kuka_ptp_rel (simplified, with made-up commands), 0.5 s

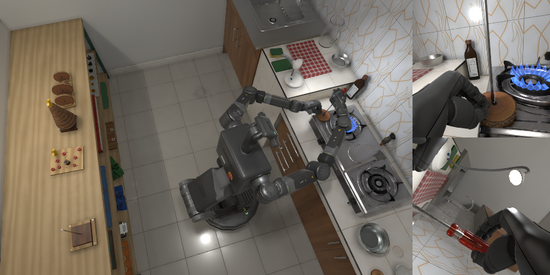R joints 83 1 -55 47 -61 32 35, 716 141 351, 88 48 -3, -48 88 2, 17, tips 15 31 124, 23 63 125, 7 63 125, -10 43 56, -22 41 51. L joints 61 38 -65 85 14 -39 91, 690 167 100, 49 -42 -76, -87 -32 -38, 0, tips 14 -42 123, 22 -51 126, 4 -50 125, -13 -51 122, -28 -53 109. Torso joints 265. Base. Camera -372 -402 1642, 16 40 -90, 93 -37 1

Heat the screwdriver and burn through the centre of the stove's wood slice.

R: PTP_REL {A1 -1.07, A2 -0.04, A3 0.29, A4 0.05, A5 0.18, A6 -0.10, A7 -1.20}
R: GRIP(2.3)
L: PTP_REL {A1 0.02, A2 -0.03, A3 -0.02, A4 -0.11, A5 0.05, A6 0.07, A7 -0.03}
